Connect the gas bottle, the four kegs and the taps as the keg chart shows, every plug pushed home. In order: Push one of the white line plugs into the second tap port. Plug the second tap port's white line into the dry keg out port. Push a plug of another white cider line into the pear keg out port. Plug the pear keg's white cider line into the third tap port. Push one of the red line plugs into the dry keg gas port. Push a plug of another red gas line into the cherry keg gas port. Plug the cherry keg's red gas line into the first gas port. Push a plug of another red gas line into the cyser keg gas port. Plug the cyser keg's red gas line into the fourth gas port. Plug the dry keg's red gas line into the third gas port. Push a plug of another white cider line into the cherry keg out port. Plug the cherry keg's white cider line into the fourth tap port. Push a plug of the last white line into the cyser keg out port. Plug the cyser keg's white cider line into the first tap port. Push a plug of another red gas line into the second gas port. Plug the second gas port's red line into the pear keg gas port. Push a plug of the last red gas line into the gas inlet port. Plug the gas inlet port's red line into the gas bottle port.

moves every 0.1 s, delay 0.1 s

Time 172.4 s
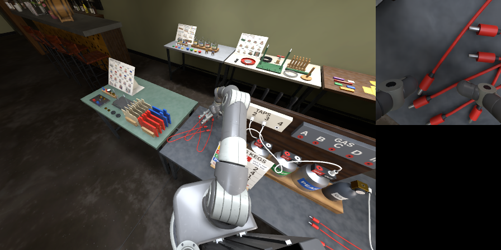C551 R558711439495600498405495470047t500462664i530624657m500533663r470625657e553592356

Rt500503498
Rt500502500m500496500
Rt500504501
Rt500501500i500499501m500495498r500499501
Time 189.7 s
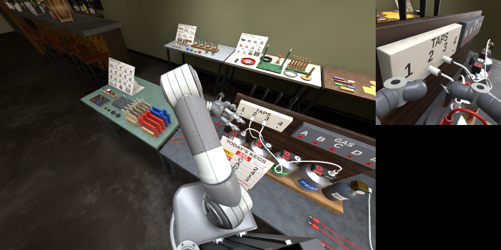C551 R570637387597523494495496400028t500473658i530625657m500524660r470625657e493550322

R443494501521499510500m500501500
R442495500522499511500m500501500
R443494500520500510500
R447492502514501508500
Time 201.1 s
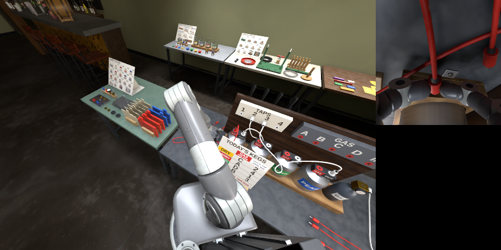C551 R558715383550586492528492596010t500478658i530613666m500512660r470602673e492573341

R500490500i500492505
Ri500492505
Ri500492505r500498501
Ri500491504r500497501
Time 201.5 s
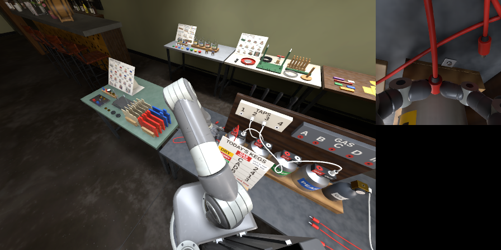C551 R558712383550586492528493596010t500479658i530603672m500512661r470597675e492572340

hold
hold
hold
hold
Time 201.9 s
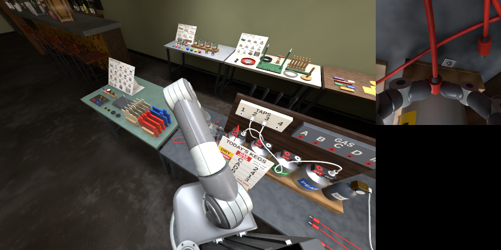C551 R558712383550586492528493596010t500479658i530595676m500512661r470594676e492572340

R501513499
R501524499
R500526500
R499521500
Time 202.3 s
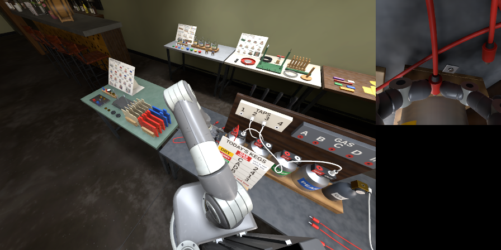C551 R559718382550586492528493596010t500479658i530595676m500512661r470594676e491578344

R500515499
R500511500500500501500t500511494i500498501m500482489
R500509500t500504498i500497501m500493497
Rt500499500i500497502m500501500
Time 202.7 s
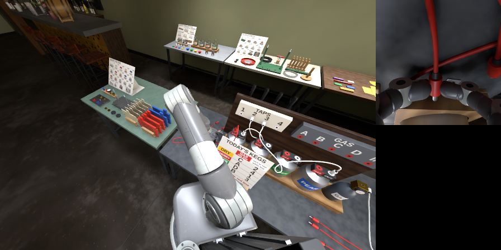C551 R558723383550587494529490595010t500479658i530599674m500512661r470594676e490581345

Rt500498500m500502500
Rt500496500m500504500
Rt500495500i500496502m500505500
Rt500491500i500509495m500512499r500515492
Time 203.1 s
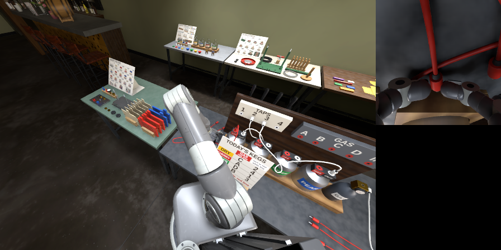C551 R558723383550587495529489595013t500477658i530599674m500514661r470594676e490581345

Rt500495500i500514492r500517491
Rt500498500i500524485m500508500r500517490
Ri500518487r500516489
R500501500i500514488r500514490
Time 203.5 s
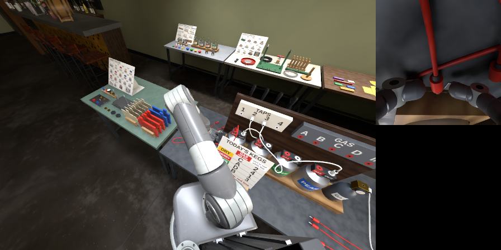C551 R558724382549587494529491595030t500471658i530613666m500524660r470610668e491581345

Ri500506494r500510492
R500499500i500506495r500505496
R497493503r500502498
R494485506t500501501i500503497r500504496
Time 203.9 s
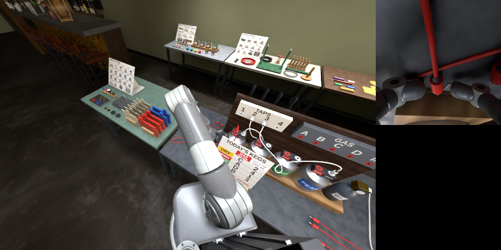C551 R558724383549587492529493596031t500472658i530624658m500525660r470622660e491581345

R490479509t500501500i500499500
R487477512i500499501
R485478514r500503497
R486483513
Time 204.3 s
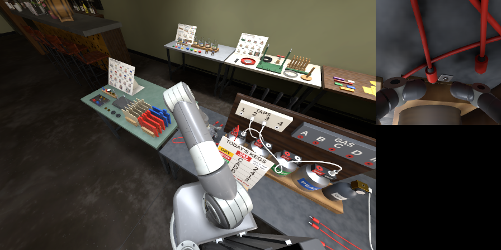C551 R553715387549587492528493596030t500472658i530625657m500525660r470622660e490575342

R492491508
hold
Rr500503497
hold
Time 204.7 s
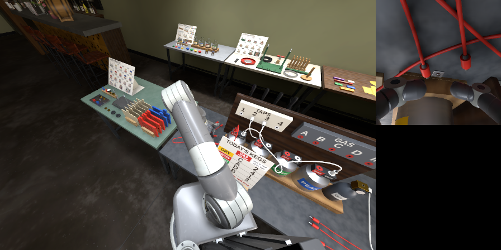C551 R550712390549587492529493596030t500473658i530625657m500525660r470621660e490574341

R499500499m500499500
R497499495499502500500r500505496
R496499490498503500500
R498500489498503500500
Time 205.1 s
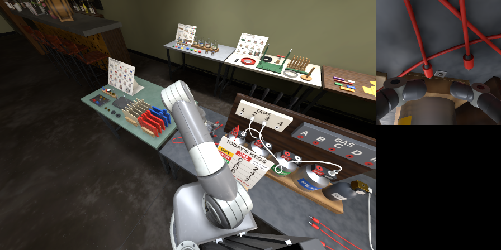C551 R549711388549586489531494595029t500473658i530625657m500525660r470623659e489574340

R501502490498502500500
R501502494
hold
hold
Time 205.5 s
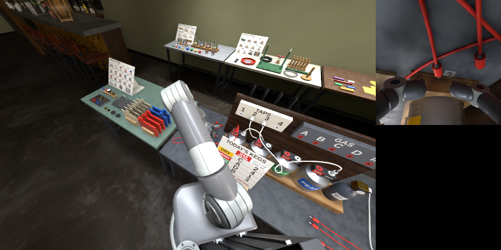C551 R550712385549586487532496595029t500473658i530625657m500525660r470625657e489574340

hold
R506506498500501501500
R510512496
R512515495499501500500
R512514496
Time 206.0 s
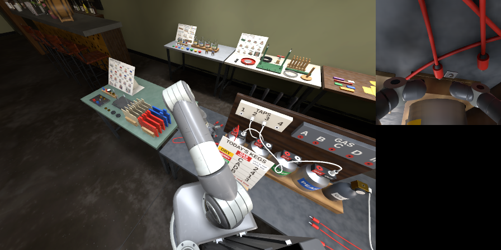C551 R552715384548587486533496594029t500473658i530625657m500525660r470625657e491575342

R512514496
R511514496500500501500
R508512497
R504511498
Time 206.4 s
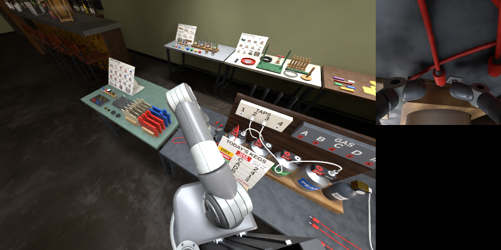C551 R557722382548587485534497594029t500473658i530625657m500525660r470625657e494580346

R501507499
R500503499
R499501494
R497500489
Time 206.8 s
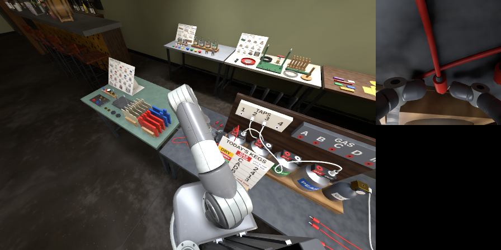C551 R558724382548587485534497594029t500473658i530625657m500525660r470625657e494582347

R496500487
R496500488t500501500
R498502494
R500504501
